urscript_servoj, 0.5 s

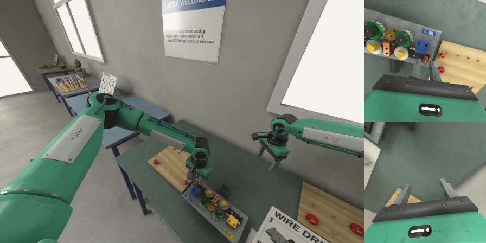R joints 103 40 -115 90 -80 74 -65, 647 -247 190, 0 -1 -100, 93 37 0, 78. L joints 97 22 -117 104 91 -65 58, 524 52 106, 0 0 -100, 39 92 -1, 23. Torso joints 735. Base. Camera 143 22 686, 81 22 -55, 26 -96 0
servoj([1.8049, 0.6927, -2.0086, 1.5742, -1.3931, 1.2888, -1.1270]) # right
rq_move(74) # right
servoj([1.6959, 0.3777, -2.0421, 1.8216, 1.5824, -1.1260, 1.0134]) # left
rq_move(202) # left
set_torso([0.735])
set_base([0.000, 0.000, 0.0000])

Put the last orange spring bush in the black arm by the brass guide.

servoj([1.8050, 0.6927, -2.0083, 1.5734, -1.3928, 1.2889, -1.1278]) # right
servoj([1.7001, 0.4703, -2.0465, 1.8245, 1.5829, -1.1311, 0.6699]) # left
rq_move(195) # left
